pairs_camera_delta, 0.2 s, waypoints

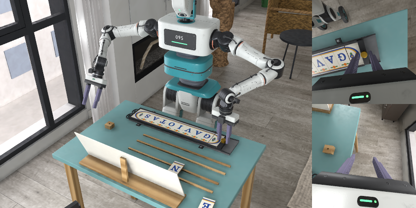R -393 3 2098, -28 96 5, -84 -26 47, 70. L 348 181 1831, 4 85 53, 76 32 -56, 38. Base. Camera 1168, -4 -85 -52

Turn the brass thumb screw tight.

R: position x=+0 y=+0 z=+0 | L: position x=+0 y=-8 z=-5 | base forward=+0 left=+0 turn_left=+0.0
